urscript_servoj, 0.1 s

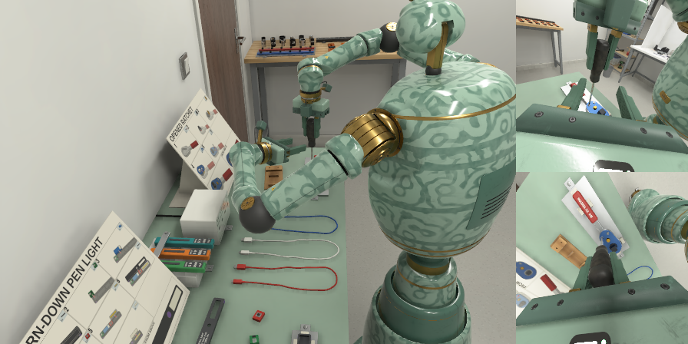R joints 116 -2 -108 82 -94 89 120, 443 65 189, -1 0 -100, -93 -36 0, 29. L joints 37 56 -39 105 156 -68 120, 429 148 182, -1 -98 -17, -100 0 1, 56. Torso joints 347. Base. Camera -564 984 875, 71 -48 -52, -60 -80 -8
servoj([2.0169, -0.0303, -1.8897, 1.4277, -1.6349, 1.5620, 2.0964]) # right
rq_move(188) # right
servoj([0.6414, 0.9810, -0.6864, 1.8258, 2.7217, -1.1914, 2.0862]) # left
rq_move(126) # left
set_torso([0.347])
set_base([0.000, 0.000, 0.0000])

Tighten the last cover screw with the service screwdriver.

servoj([2.0089, -0.0264, -1.8863, 1.4338, -1.6451, 1.5608, 2.4254]) # right
rq_move(254) # right
servoj([0.6424, 0.9800, -0.6869, 1.8239, 2.7223, -1.1928, 2.0867]) # left
set_base([0.000, 0.000, -0.0003])
